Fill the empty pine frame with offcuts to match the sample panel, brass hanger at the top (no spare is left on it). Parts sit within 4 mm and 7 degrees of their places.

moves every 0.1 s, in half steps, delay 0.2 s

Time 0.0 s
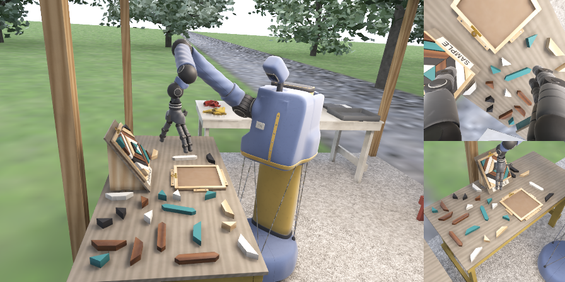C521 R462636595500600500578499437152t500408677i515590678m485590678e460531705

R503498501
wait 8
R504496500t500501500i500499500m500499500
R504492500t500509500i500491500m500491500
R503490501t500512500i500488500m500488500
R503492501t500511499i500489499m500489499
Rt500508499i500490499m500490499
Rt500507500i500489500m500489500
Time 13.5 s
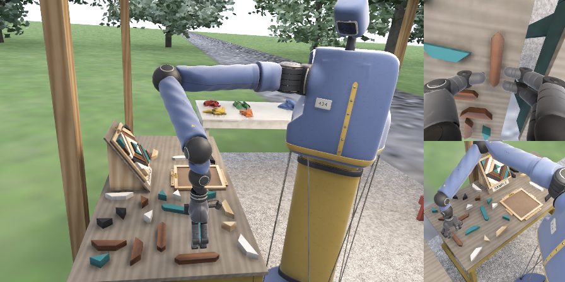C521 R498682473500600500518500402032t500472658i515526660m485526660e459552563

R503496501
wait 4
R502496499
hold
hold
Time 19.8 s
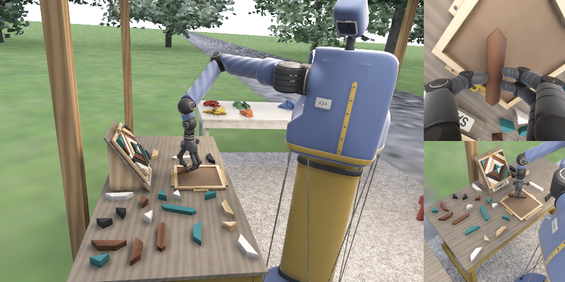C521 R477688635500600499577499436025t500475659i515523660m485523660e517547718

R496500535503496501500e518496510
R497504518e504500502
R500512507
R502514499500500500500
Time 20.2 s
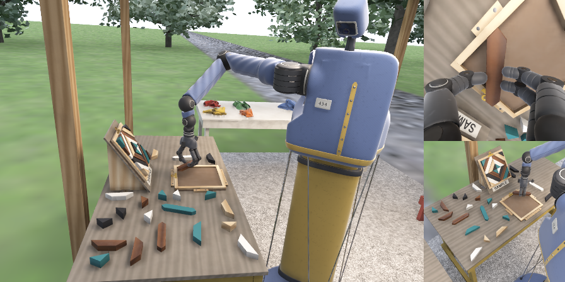C521 R476688647500600500580500440025t500475659i515523660m485523660e526544723

R502512496
R501504497
R502500499
hold
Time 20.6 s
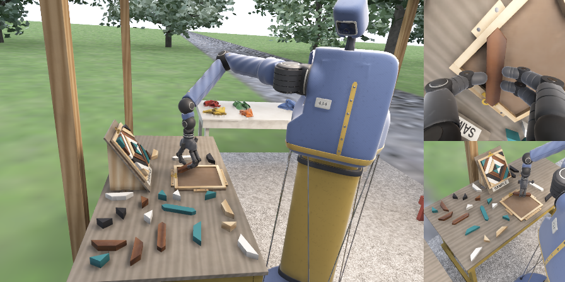C521 R476691647500600500580500440025t500475659i515523660m485523660e526545723

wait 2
R501498497
hold
R500498496
R500498496
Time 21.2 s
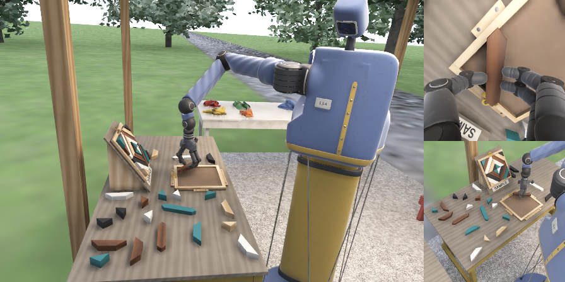C521 R476692647500600500580500440025t500475659i515523660m485523660e525545723

R500498496
hold
hold
hold
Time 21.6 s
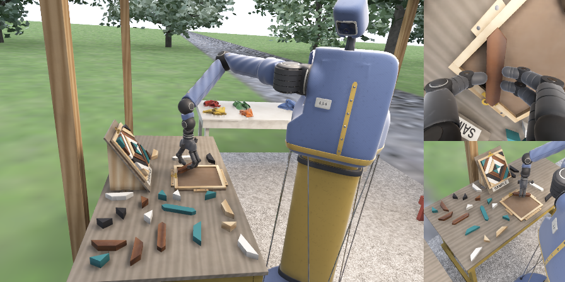C521 R475692647500600500580500440025t500475659i515523660m485523660e525545722

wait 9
R502496499
hold
hold
R502498499
hold
R503504498499500498500
R505510497497500499500
R502512496497500499500
R502510496497500499500
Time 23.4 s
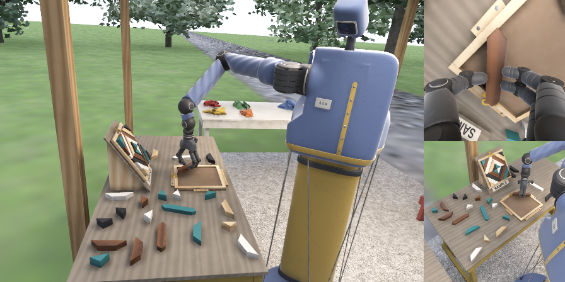C521 R476692647501600500580499440025t500475659i515523660m485523660e525545722

R503510498
R502508499e494512499
R499508498e493512497
R500510500e493510497
